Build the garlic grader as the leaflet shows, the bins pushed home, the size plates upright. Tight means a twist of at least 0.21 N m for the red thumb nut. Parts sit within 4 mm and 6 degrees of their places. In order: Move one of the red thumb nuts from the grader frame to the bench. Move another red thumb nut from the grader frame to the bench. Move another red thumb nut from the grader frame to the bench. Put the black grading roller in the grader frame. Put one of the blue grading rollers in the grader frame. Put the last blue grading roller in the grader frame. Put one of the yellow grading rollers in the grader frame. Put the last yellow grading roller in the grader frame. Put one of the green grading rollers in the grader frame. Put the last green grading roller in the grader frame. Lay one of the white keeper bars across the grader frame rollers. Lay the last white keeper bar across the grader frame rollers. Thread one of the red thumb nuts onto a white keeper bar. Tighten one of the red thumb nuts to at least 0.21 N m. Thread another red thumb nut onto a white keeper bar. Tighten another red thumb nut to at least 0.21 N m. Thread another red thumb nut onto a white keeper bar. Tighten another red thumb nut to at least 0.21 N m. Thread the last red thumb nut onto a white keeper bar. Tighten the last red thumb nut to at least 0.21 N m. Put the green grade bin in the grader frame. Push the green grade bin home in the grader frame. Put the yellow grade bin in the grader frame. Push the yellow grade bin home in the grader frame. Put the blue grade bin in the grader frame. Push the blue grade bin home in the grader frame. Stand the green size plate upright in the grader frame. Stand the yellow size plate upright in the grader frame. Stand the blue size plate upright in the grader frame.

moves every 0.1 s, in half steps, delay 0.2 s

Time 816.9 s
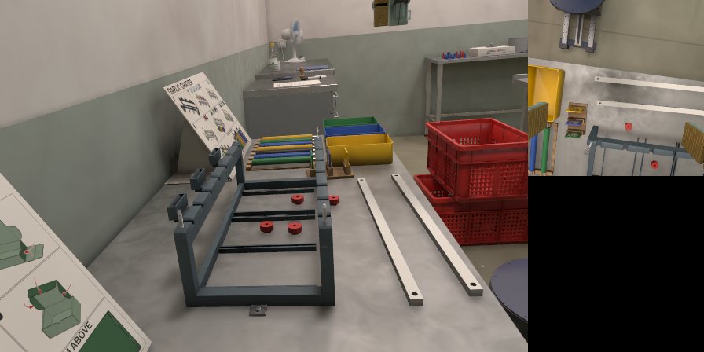C519 R565498476500600500489500401176e653344515

hold
B503500500
B512500500
B525500500
B537500500
B547500500
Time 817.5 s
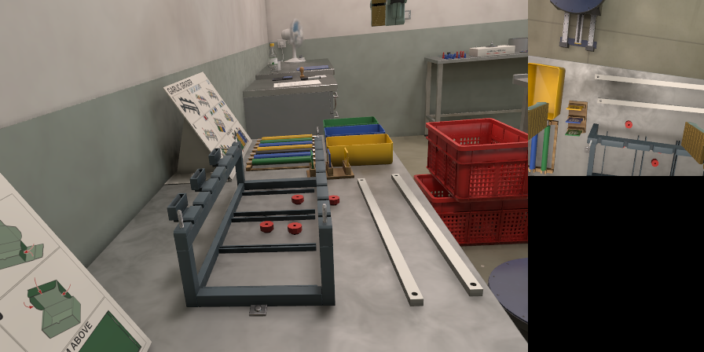C519 R562497476499600500489500401176e651344515

B555500500
B560500500
B562500500
B560500500
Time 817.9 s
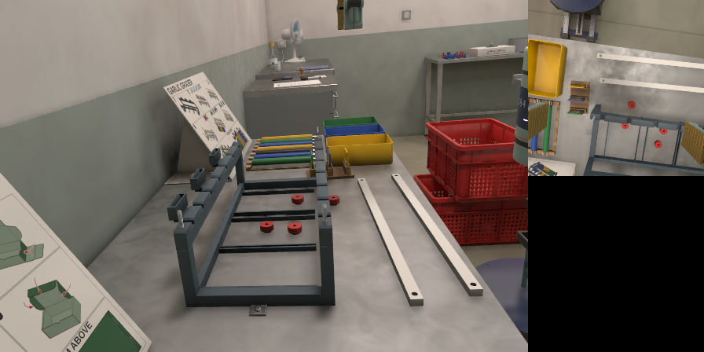C519 R542497478499600500489500401176e633344517

B557500500
B551501500
B543501500
B533500500
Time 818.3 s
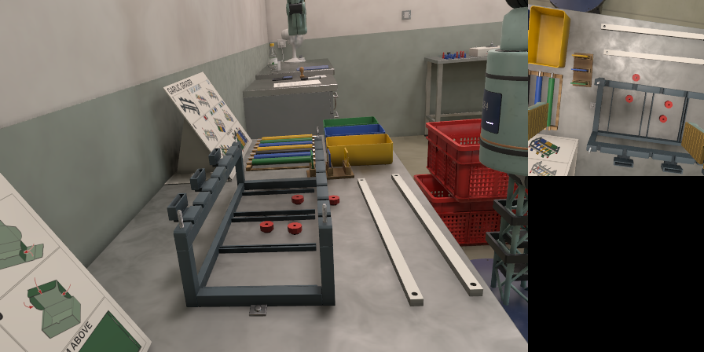C519 R516498481500600500489500401176e607344520

B521499500
hold
hold
hold
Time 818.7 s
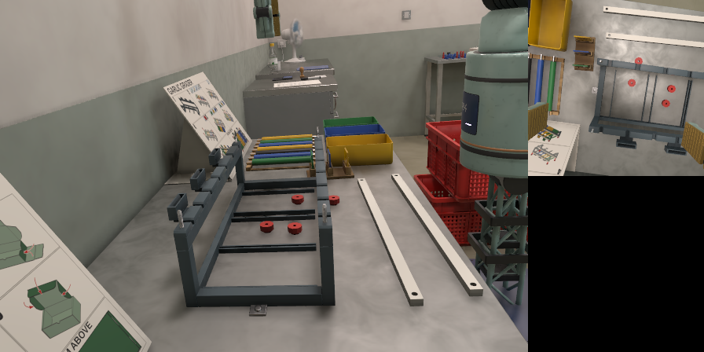C519 R504498482501600500489500401176e592344521

hold
hold
hold
R504522495500500500486
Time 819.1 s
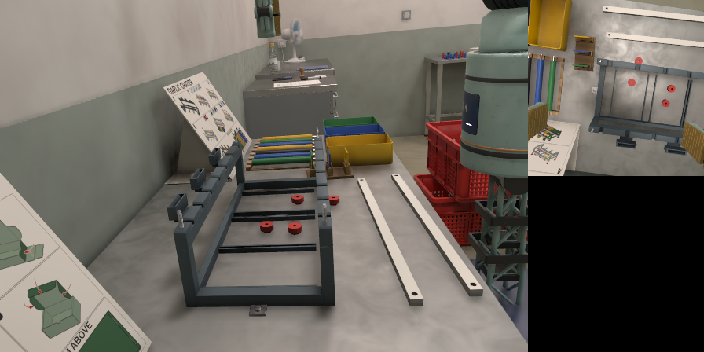C519 R505498482500600500489500401176e592344521

R506546488500500500460
R509574482
R513590476500500500460
R513600474
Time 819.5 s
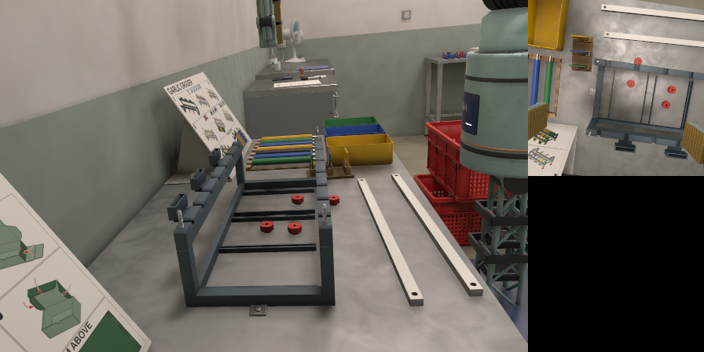C519 R505504481500600500489500401176e590346520

R513604474
R515604475
R513602474497500502460
R513604476498500501460
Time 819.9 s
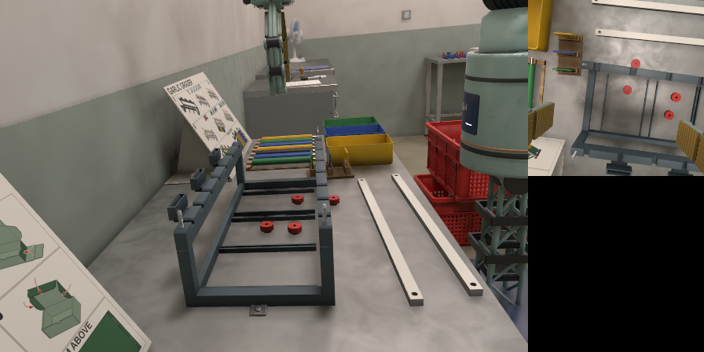C519 R508525475501600501489501401157e582354512

R511604480498500501460
R509606482498500501460
R509602484499500503460
R508592490498500504460
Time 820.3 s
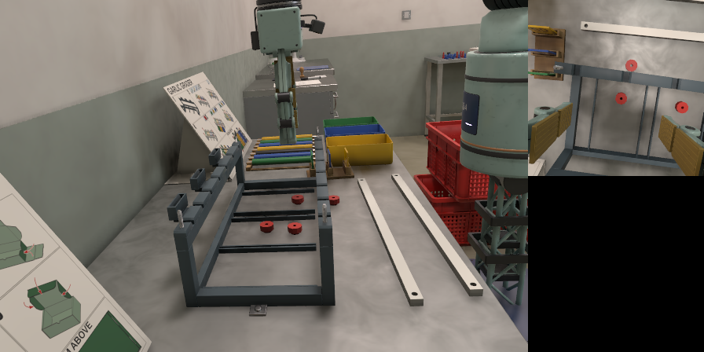C519 R511548470501600501489501401117e572366504

R505578494497500502460
R503558498498500501460
R501540497498500501474
R500520500
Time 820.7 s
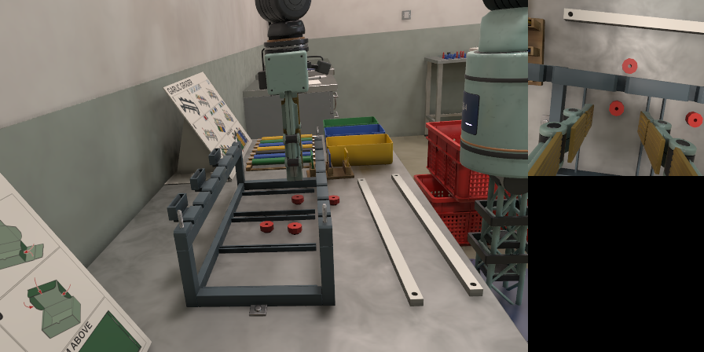C519 R512567468501600500489500401060e564378497

hold
R500500500
hold
hold
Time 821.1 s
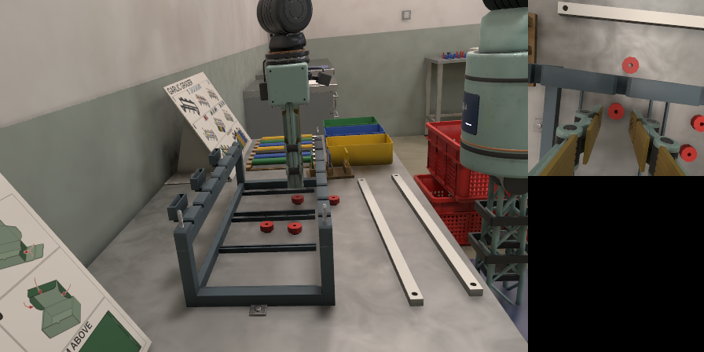C519 R512571468500600500489500401041e561382496

hold
R500514500
R500528500
R500540500
R500538500
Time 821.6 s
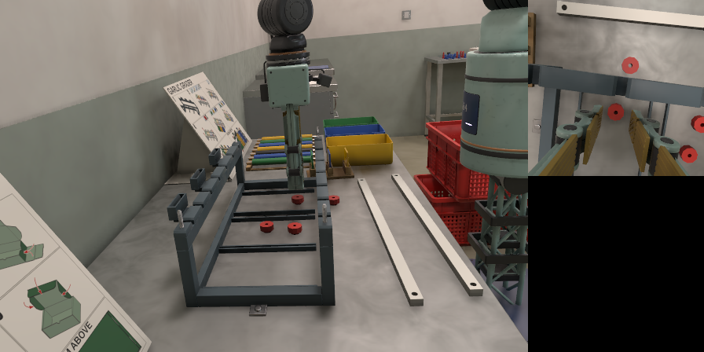C519 R512572468500600500489500401041e561383495

R501534502
R500524500
R500514500
R500510500
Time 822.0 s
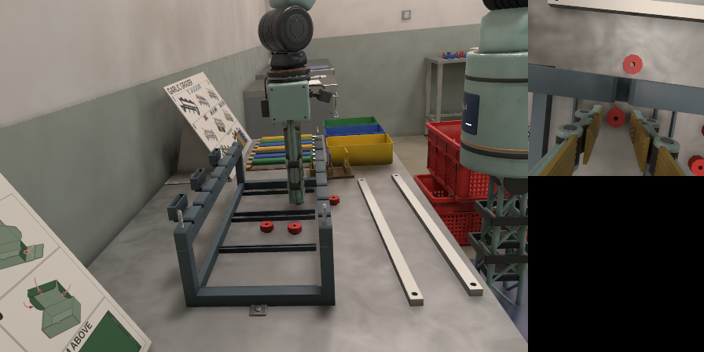C519 R512580468500600500489500401041e557389493

hold
hold
hold
R500500500500500500460
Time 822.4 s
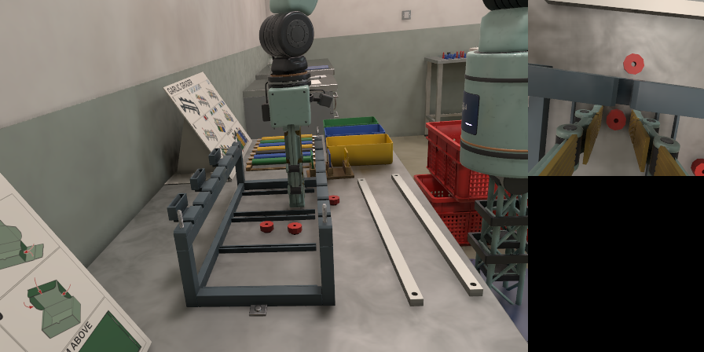C519 R512582468500600500489500401041e556390493

hold
hold
hold
hold
hold
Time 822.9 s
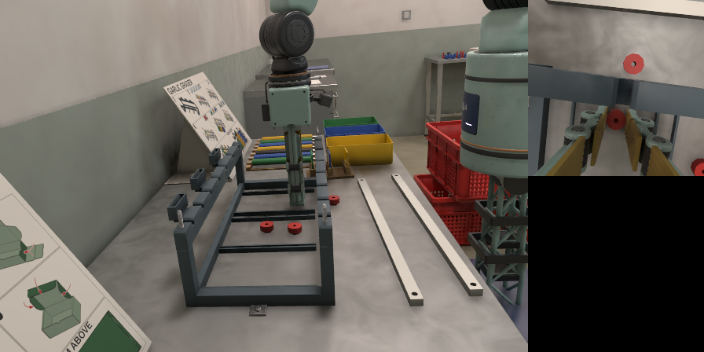C519 R512582468500600500489500401027e556390493

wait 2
R499480503500498500500
R499462513500492500500
R496460544500474500500
R489474576500454500500
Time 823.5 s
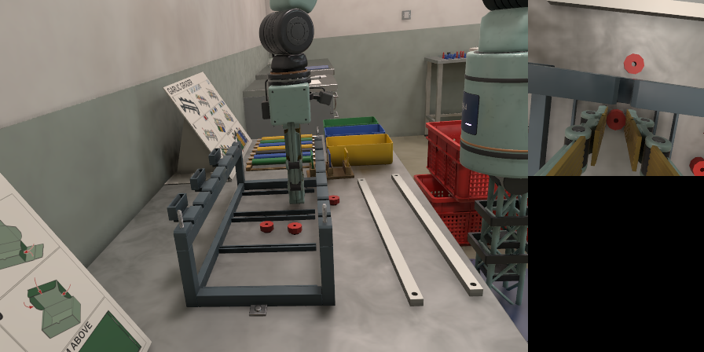C519 R512579469500600500491500400026e557389493

R486484595501444497500
R485488601502442499500
R486492602503440501500
R487494604503438501500
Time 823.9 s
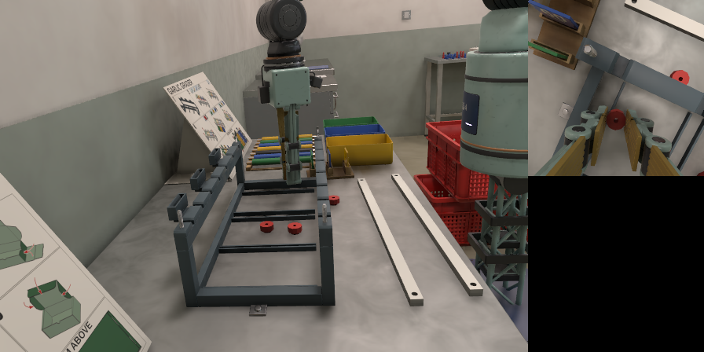C519 R510574485500600499524499403026e556383504

R486498602503438501500
R487504597504442499500
R489520576504454499500
R492534552503468501500
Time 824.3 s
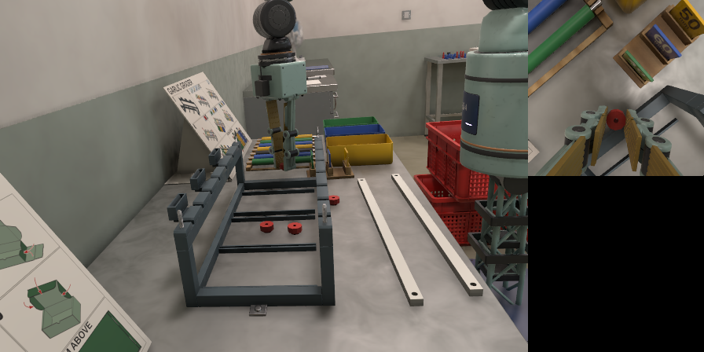C519 R507573507500600498564499423026e553380520

R495540525503484501500
R498534508
R500520500
R501512497501500502513
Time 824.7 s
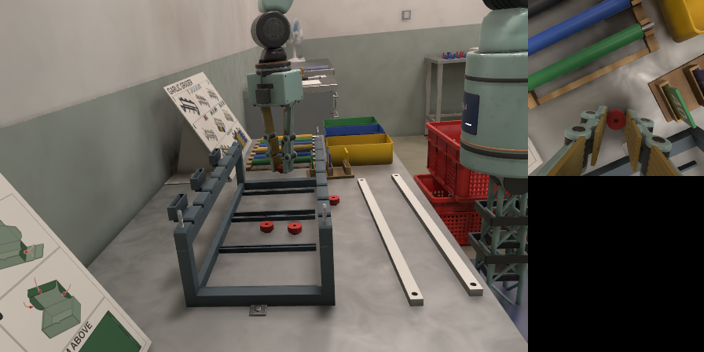C519 R505579516501600499578499437026e547384527

hold
hold
hold
hold
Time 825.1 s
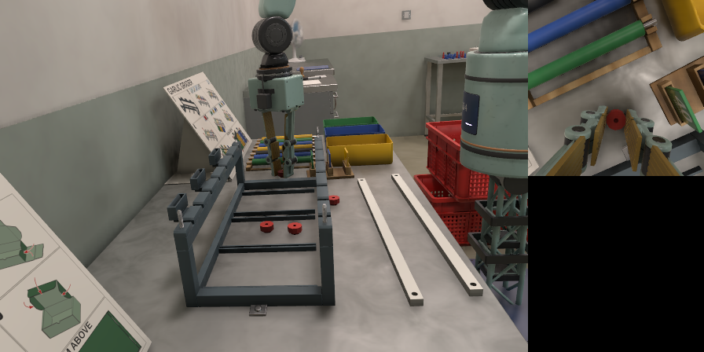C519 R506582516500600500578500437032e546387526

hold
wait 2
R500478500
R501456497500498500500
R501434484500488500500
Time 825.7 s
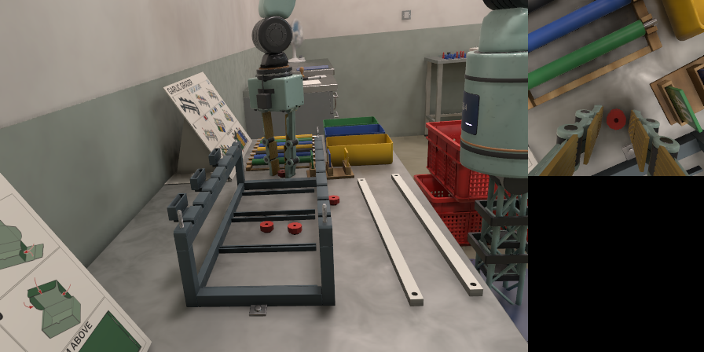C519 R506581516500600500578500437040e546386526

R502430464502474499500
R503440442502456499500
R505458423502442499500
R504472414501434497500
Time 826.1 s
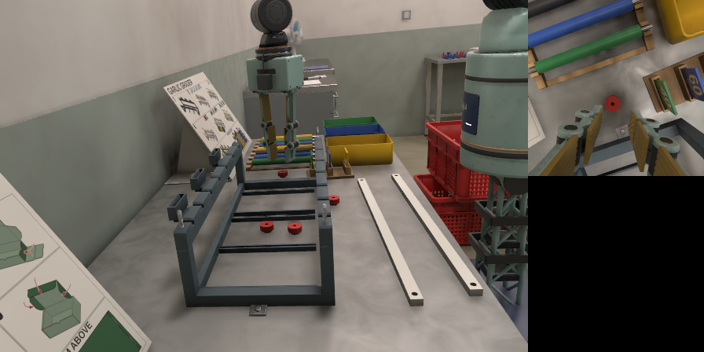C519 R506568511499600500585501448040e553377525

R505474412499434498500
R505478416497436499500
R505480416497436499500
R504482414499436498500
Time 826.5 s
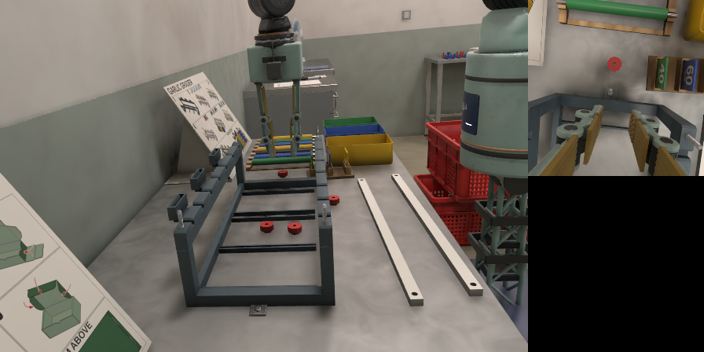C519 R507561493500600501600500493040e560374515

R506482413499436498500
R507486415497436499500
R505486416496436501500
R505490416497436499500
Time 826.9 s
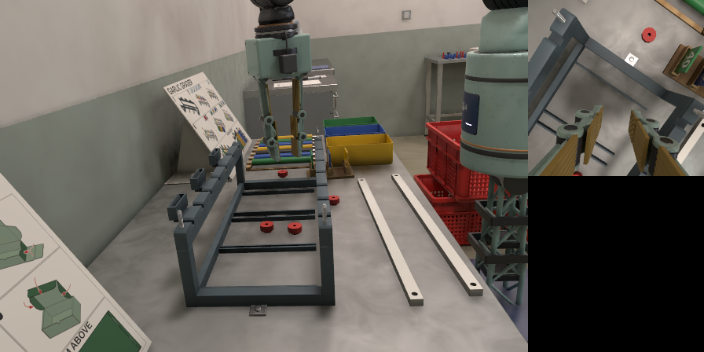C519 R508557475500600501592499540040e564373504

R504494414497436499500
R504500414497436499500
R505506416497436499500
R505520416498436501500
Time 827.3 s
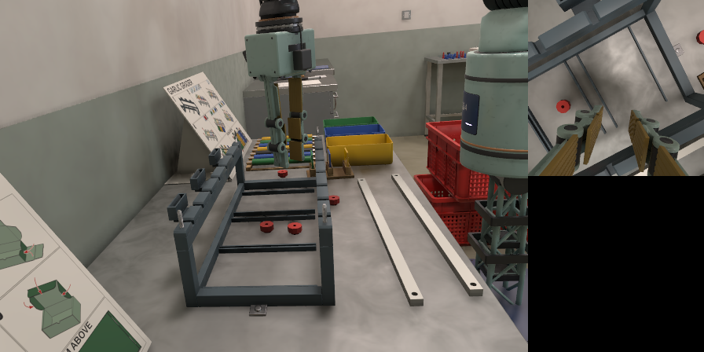C519 R509555457501600501563499578040e568375494

R503536420497440502500
R502550436496452501500
R502558457497468499500
R501552477496484501500
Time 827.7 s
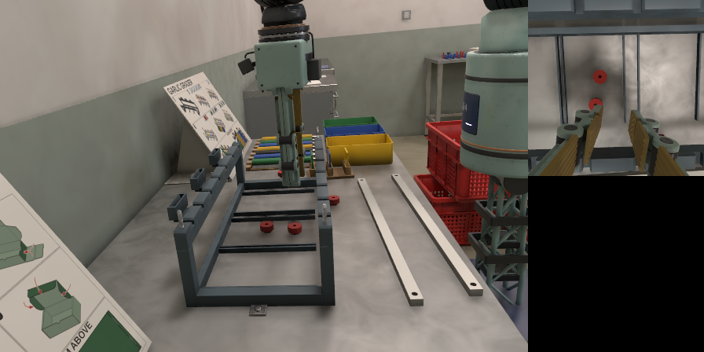C519 R510560440500600501522499598040e569382483

R502538492497494502500
R500520500
hold
hold
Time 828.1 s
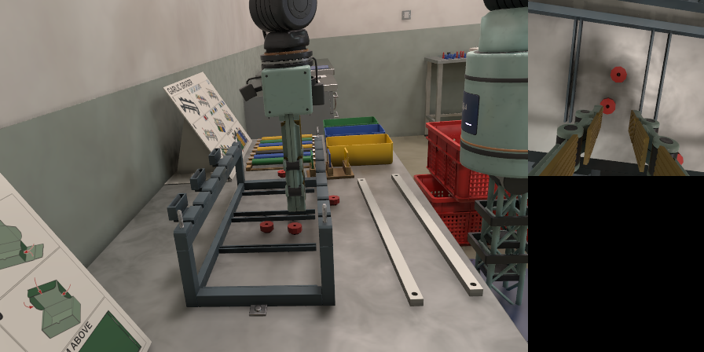C519 R510570435500600501510499599040e567390477

hold
R492510488
R488522479
R489536481
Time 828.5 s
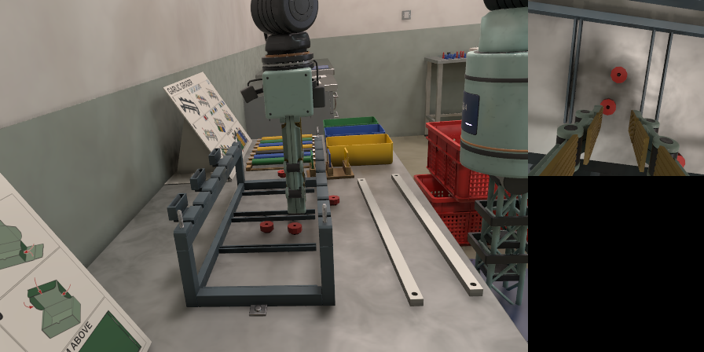C519 R510570435500600500511500599040e566391477

R495542489
R498540497
R499530498
R501518502
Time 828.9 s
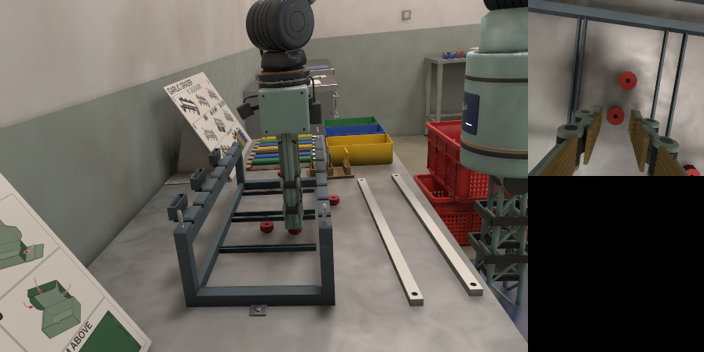C519 R508578432500600501511499599040e564397474

R500508500
R500504500
hold
R500500500500500500460
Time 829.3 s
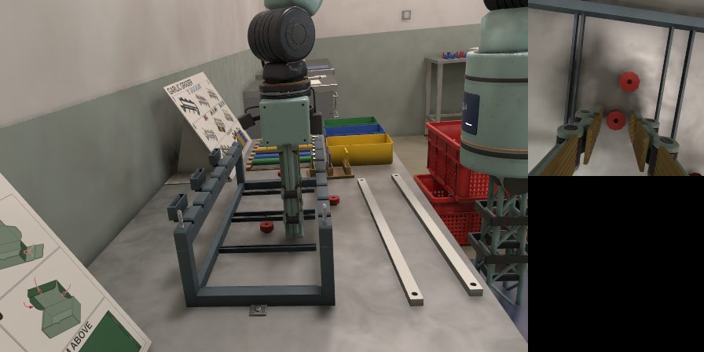C519 R508582432500600500511500599040e562400473

hold
hold
hold
hold
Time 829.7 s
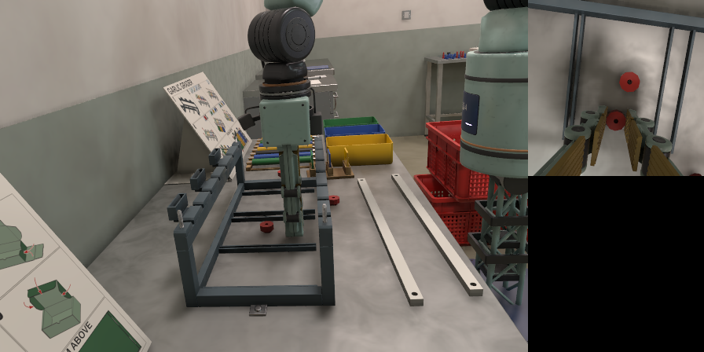C519 R508582432500600500511500599027e562401473

hold
R500476500
R500448500
R501414502
R500400500
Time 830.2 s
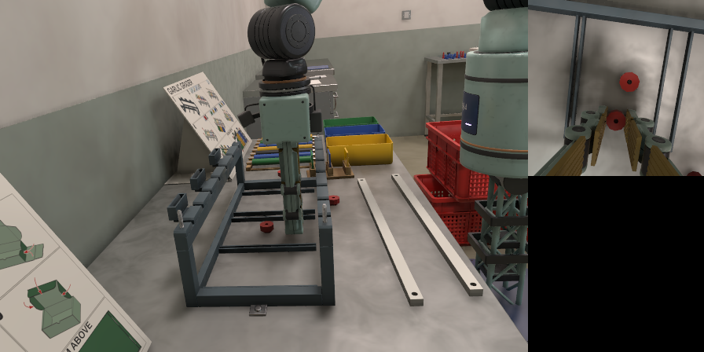C519 R508579432500600500511500599026e563399473

R502388499
R504388492
R516396474
R529410451
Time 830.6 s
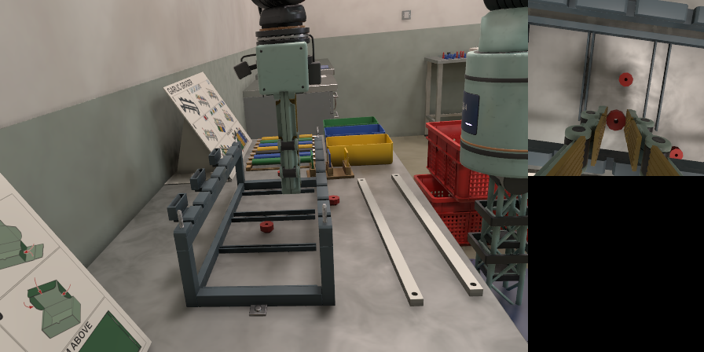C519 R508557432499600499511501599026e570385478

R542442427
R551474409
R555504401
R557518400
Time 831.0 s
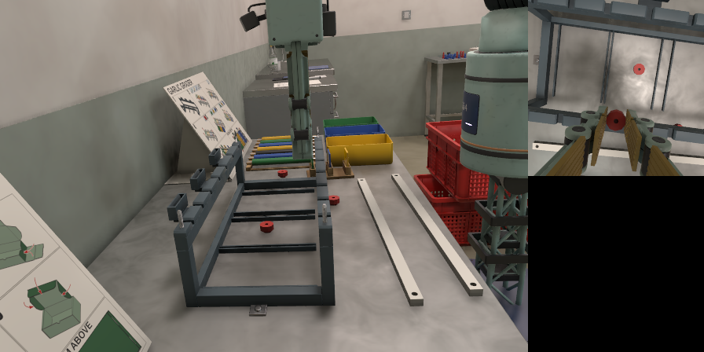C519 R515540420499600500511500599026e580375478

R555534404
R553544408
R548560415
R542576427
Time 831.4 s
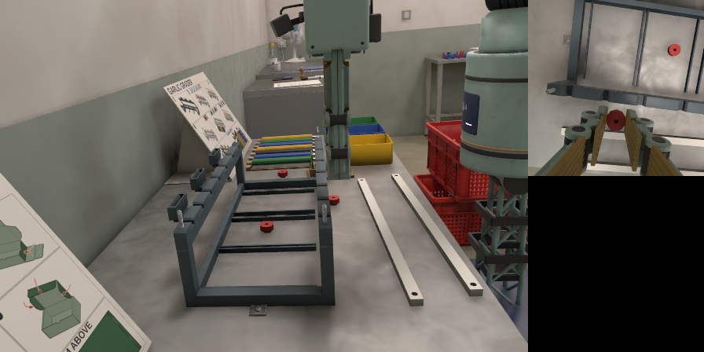C519 R527545400500600502511498599026e586381464

R527596452
R515606475
R504602492
R499590498
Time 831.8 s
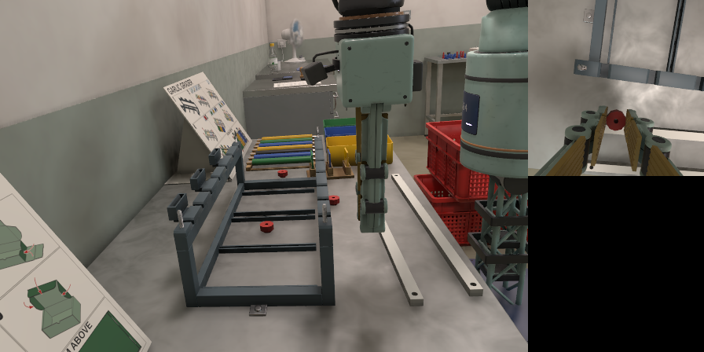C519 R534562386500600502511498599026e588393451

R498568501
R498548501
R501524502
R501512502498500501513
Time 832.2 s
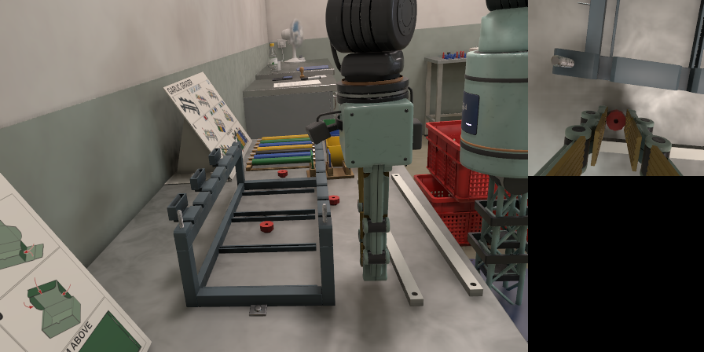C519 R534579386500600501511499599026e584406446

hold
R498502501
hold
hold
